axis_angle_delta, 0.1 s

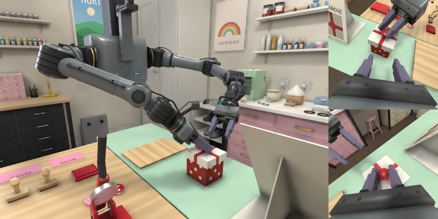R 663 -9 118, 41 65 -64, 84 -54 -1, 33. L 627 109 124, 19 -74 -65, -97 -25 0, 56. Base. Camera 1048 -489 407, -76 59 -25, 62 79 -2

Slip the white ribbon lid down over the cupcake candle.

right position: -0.2 0.1 -0.7; rotation: -0.61 -0.73 -0.29 0.1; gripper: 2.8
left position: 0.0 0.0 0.0
